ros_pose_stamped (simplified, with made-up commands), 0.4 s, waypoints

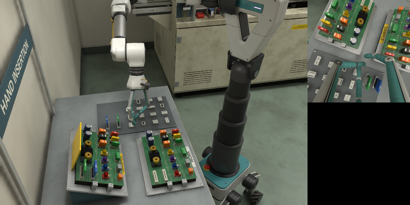R 498 -174 84, 24 26 -93, 76 -65 2, 35, tips 0 19 187, 23 13 199, -23 13 200. Base. Camera 1062 547 892, -53 -58 -61, -74 68 -1
pose: {position: {x: 0.4982, y: -0.1743, z: 0.0838}, orientation: {x: -0.892, y: -0.415, z: -0.168, w: 0.068}}
gripper: {position: 0.0351}
thumb: {thumb_x: 0.0000, thumb_y: 0.0191, thumb_z: 0.1868}
index: {index_x: 0.0228, index_y: 0.0135, index_z: 0.1993}
middle: {middle_x: -0.0226, middle_y: 0.0134, middle_z: 0.2000}
base: {forward: 0.0000, left: 0.0000, turn_left: 0.000}

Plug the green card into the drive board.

pose: {position: {x: 0.5028, y: -0.1933, z: 0.0832}, orientation: {x: -0.974, y: -0.171, z: -0.120, w: 0.092}}
gripper: {position: 0.0350}
thumb: {thumb_x: 0.0000, thumb_y: 0.0184, thumb_z: 0.1875}
index: {index_x: 0.0229, index_y: 0.0134, index_z: 0.1992}
middle: {middle_x: -0.0226, middle_y: 0.0141, middle_z: 0.2001}
base: {forward: -0.0002, left: 0.0001, turn_left: 0.000}
